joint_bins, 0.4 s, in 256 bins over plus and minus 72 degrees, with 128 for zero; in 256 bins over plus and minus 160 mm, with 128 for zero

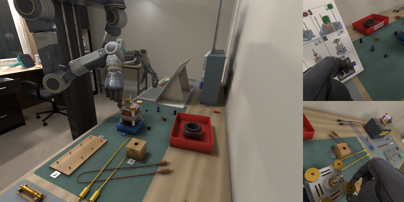R joints -35 8 -6 105 -38 -106 73, 393 -90 934, 0 0 -100, 71 -70 0, 9, tips 12 30 124, 16 63 125, 6 44 66, -10 40 58, -21 40 53. L joints 10 -26 48 113 63 -87 -43, 241 306 903, 1 -42 -91, -100 -2 -1, 95, tips 15 8 124, 21 -101 126, 4 -102 125, -13 -102 121, -28 -100 105. Torso joints 685. Base. Camera 855 -502 1202, -53 75 -39, 81 59 2

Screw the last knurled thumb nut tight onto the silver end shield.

98 140 163 115 116 116 148 0 129 129 128 128 128 128 128 129 126 128 129 127 128 128 127 128 128 128 128 128 128 128 253 128 128 128 128 128 128 128 128 128 128 128 128 128 128 128 128 128 128 128
